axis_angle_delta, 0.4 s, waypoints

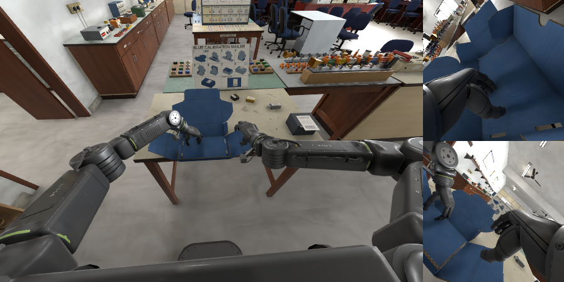R 509 -148 159, 48 12 -87, 84 21 50, 47, tips 13 9 104, 18 69 105, 3 69 105, -10 70 103, -23 71 92. L 601 56 17, -3 9 -100, -27 96 9, 39, tips 13 -13 105, 17 -65 105, 3 -65 105, -11 -66 102, -23 -68 91. Base. Head -4 50. Camera 127 -7 592, 64 -4 -77, -7 -100 0

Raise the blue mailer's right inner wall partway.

right position: 1.9 3.0 0.9; rotation: -0.27 0.53 0.81 22.9; gripper: 2.3; thumb: 0.1 2.3 -0.3; index: 0.0 -1.3 -0.1; middle: 0.0 -0.8 0.0; ring: 0.0 -0.5 0.0; little: 0.0 -0.3 0.0
left position: -0.1 0.2 -1.0; rotation: 0.95 0.31 0.05 1.3; gripper: 4.3; thumb: 0.0 0.0 0.0; index: 0.0 -0.7 0.1; middle: -0.1 0.0 0.1; ring: 0.0 0.0 0.0; little: 0.0 0.0 0.0
